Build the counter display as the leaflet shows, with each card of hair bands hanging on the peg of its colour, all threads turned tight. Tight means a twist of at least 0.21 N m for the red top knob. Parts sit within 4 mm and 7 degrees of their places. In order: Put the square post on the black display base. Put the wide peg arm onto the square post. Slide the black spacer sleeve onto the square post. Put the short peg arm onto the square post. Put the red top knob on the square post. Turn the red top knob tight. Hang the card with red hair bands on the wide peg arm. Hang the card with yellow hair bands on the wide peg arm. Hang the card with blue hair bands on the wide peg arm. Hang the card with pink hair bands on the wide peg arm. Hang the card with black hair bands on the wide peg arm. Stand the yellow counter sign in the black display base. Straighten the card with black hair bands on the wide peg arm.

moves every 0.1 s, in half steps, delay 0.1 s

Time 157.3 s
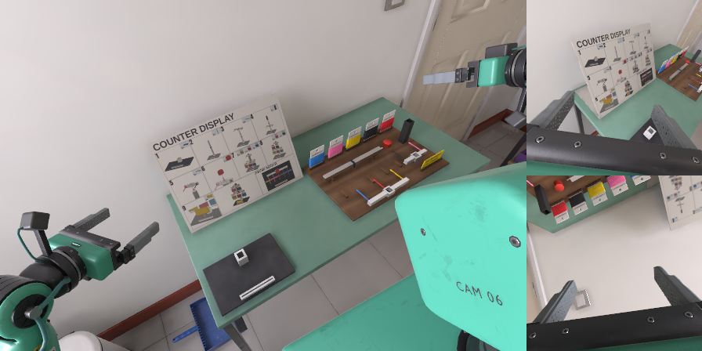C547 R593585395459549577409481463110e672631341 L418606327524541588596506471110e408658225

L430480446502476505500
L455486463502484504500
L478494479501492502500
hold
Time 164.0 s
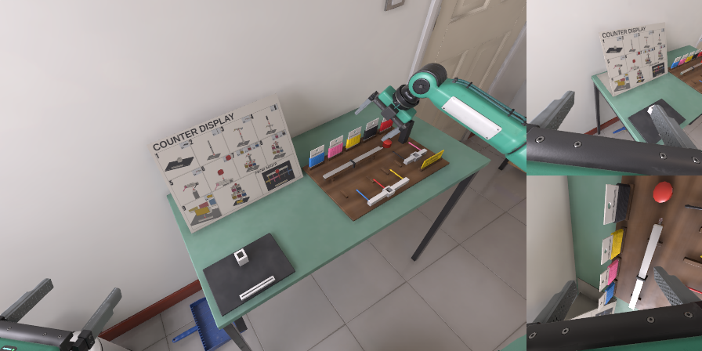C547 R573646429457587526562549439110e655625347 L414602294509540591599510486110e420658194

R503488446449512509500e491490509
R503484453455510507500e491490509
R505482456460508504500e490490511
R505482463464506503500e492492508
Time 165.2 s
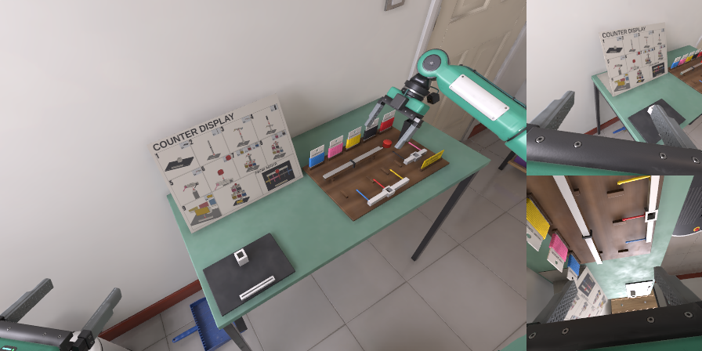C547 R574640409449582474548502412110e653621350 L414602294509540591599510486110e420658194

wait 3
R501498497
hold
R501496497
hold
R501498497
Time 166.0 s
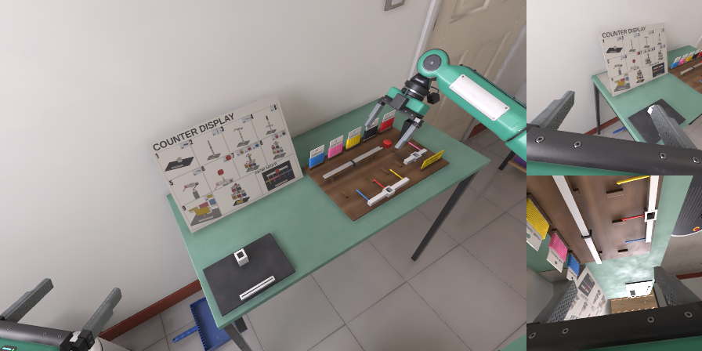C547 R574639409449582474548502412110e653621350 L414602294509540591599510486110e420658194

R501498497500500500460
R496504502500500500460
R490512507500500500460
R476528515500500500460
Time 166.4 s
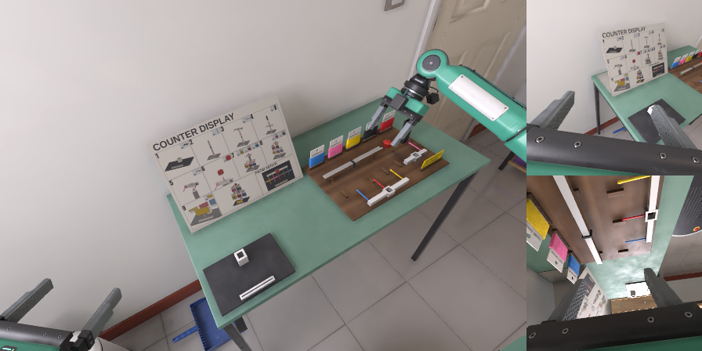C547 R574640410449582473548501412073e652621350 L414602294509540591599510486110e420658194

R461546526500500500474
R447564528
R439578525
R440580513
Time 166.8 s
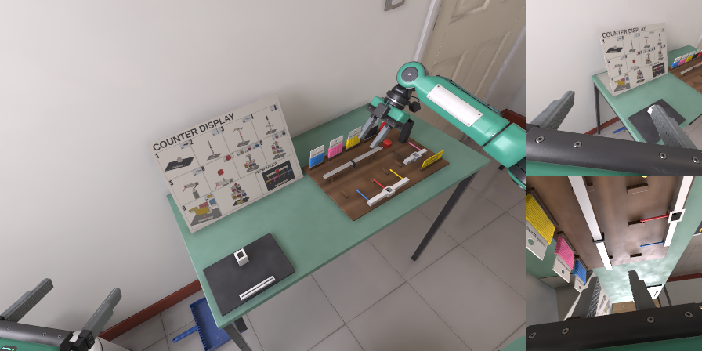C547 R565652415449582473548501412041e644624353 L414602294509540591599510486110e420658194

R447574499
R462558493
R476538491
R490518493
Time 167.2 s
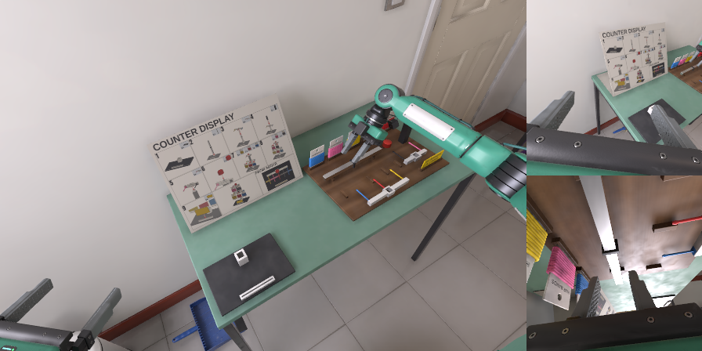C547 R554666416449582473548501412041e635631353 L414602294509540591599510486110e420658194

R498506495
hold
hold
R492510492502500499495
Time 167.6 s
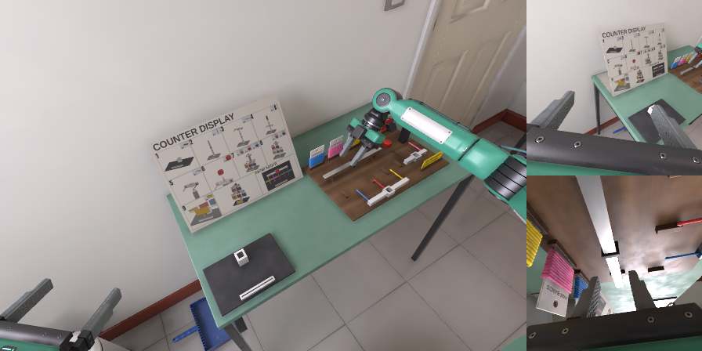C547 R553668415449582473548501412041e634632353 L414602294509540591599510486110e420658194

R484524488
R477534484499500498500
R477534484e487510499
R480532485
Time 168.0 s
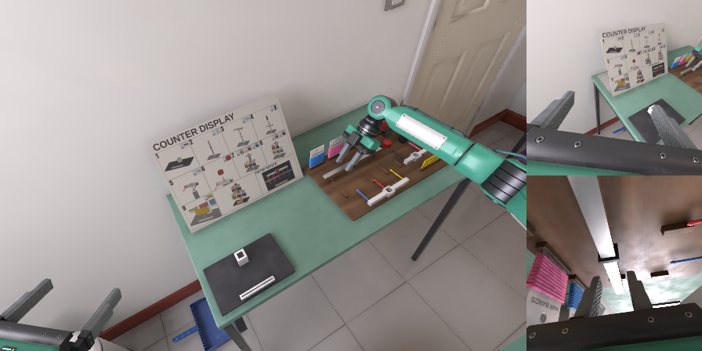C547 R550674412450582473548501412036e633634352 L414602294509540591599510486110e420658194

R484526489
R490514493
hold
R502498499
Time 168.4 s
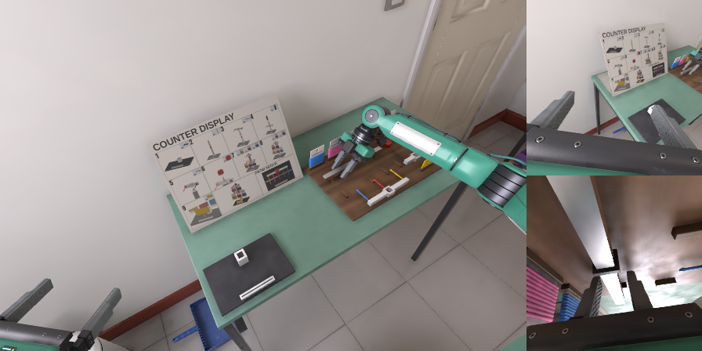C547 R547679411450582473548501412036e631636352 L414602294509540591599510486110e420658194

R502498499500500500464
hold
hold
hold
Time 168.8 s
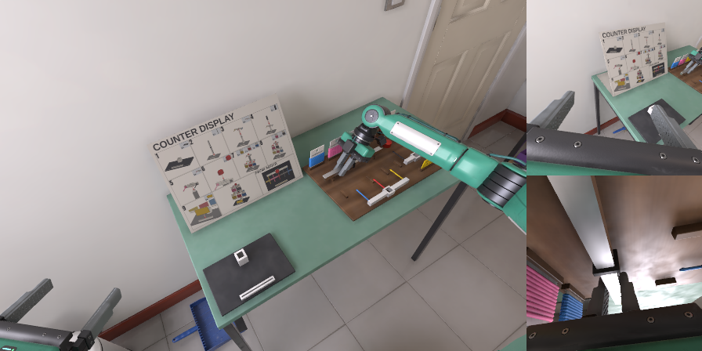C547 R547679411450582473548501412016e631636352 L414602294509540591599510486110e420658194

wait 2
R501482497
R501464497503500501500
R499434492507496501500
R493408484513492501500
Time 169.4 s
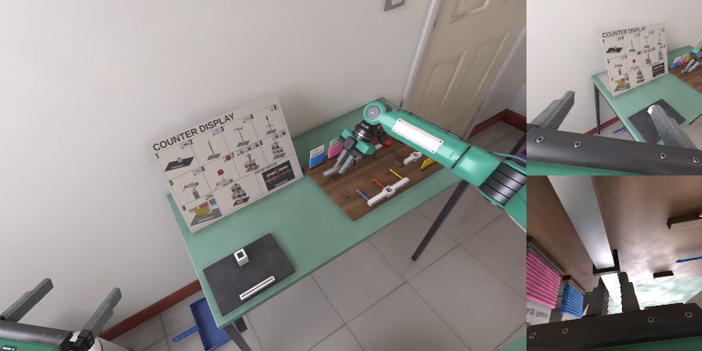C547 R547674411450583474548502412016e632635352 L414602294509540591599510486110e420658194

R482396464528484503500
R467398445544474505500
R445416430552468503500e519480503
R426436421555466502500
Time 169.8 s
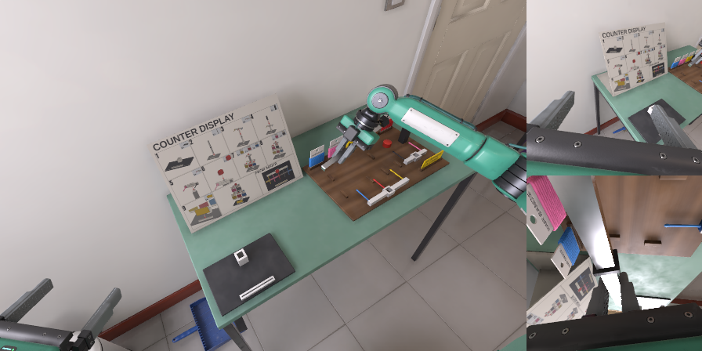C547 R541653402451586488560524424016e638630353 L414602294509540591599510486110e420658194

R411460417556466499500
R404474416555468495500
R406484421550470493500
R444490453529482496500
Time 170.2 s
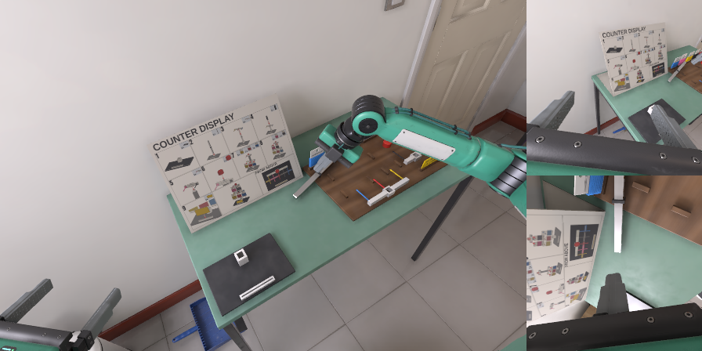C547 R524645387453587510575546452000e633628355 L414602294509540591599510486110e420658194

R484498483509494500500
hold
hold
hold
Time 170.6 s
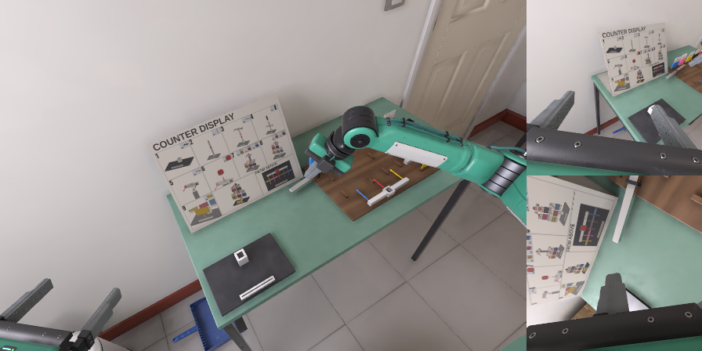C547 R517644381453586518579550464000e629629356 L414602294509540591599510486110e420658194

R502498499
R503500501497502499540
R504508509495504498540
R504520520487510495536
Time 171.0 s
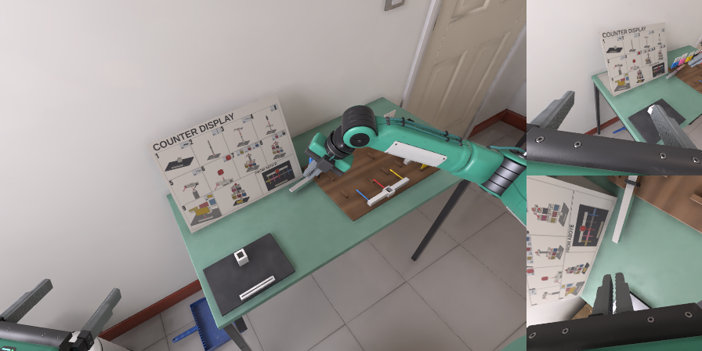C547 R516645381453587517579549463016e628629356 L414602293509540591599510486110e420658194

R507536536476518491500
R510550552468524486500
R513562564463532481500
R514564566462534479500
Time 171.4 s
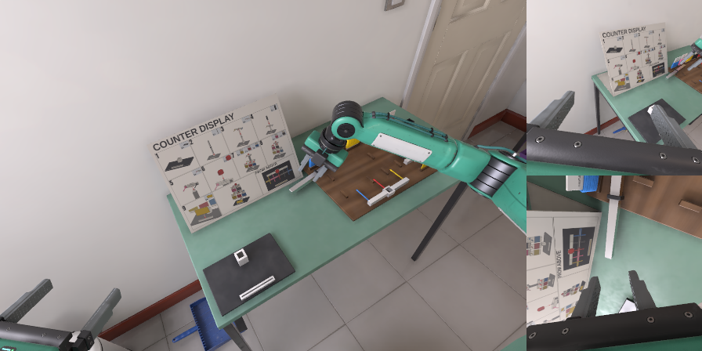C547 R518652389461592508576537447041e624630357 L414602293509540591599510486110e420658194

R513558560467532480500
R511546550474526481500
R508530534483518486500
R506516519490510493500
